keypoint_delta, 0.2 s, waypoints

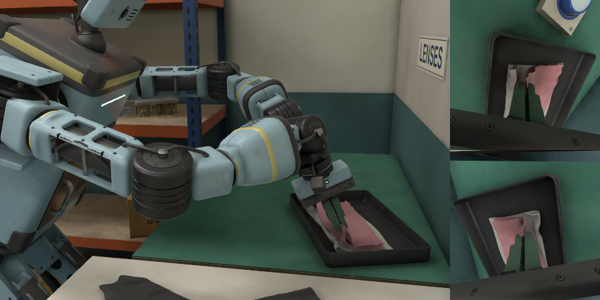R 227 389 890, 39 92 2, -92 39 -7, 3. L 211 390 1077, 39 92 2, 92 -39 6, 3. Base. Camera 1245, -1 25 97, 100 2 0

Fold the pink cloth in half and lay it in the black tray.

R486519499514494502483507500 L486519498516493502485506500 B500500500
